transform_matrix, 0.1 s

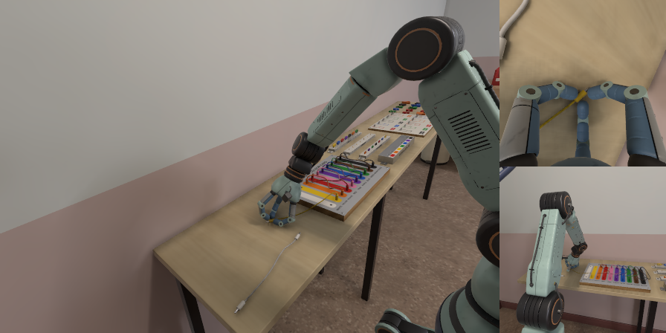R 483 111 6, 24 47 -85, 97 -2 26, 17, tips 0 -17 132, 15 8 132, -13 8 132. Base. Camera 53 584 495, 66 -62 -42, -72 -69 -9
matrix: -0.103 0.967 0.235 0.483 0.881 -0.022 0.473 0.111 0.462 0.256 -0.849 0.006; gripper: 0.017; thumb: 0.000 -0.017 0.132; index: 0.015 0.008 0.132; middle: -0.013 0.008 0.132
base: 0.000 0.000 0.000

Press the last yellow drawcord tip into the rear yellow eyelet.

matrix: -0.104 0.966 0.236 0.483 0.880 -0.022 0.474 0.111 0.463 0.257 -0.848 0.004; gripper: 0.008; thumb: 0.000 -0.012 0.133; index: 0.010 0.006 0.132; middle: -0.011 0.006 0.133
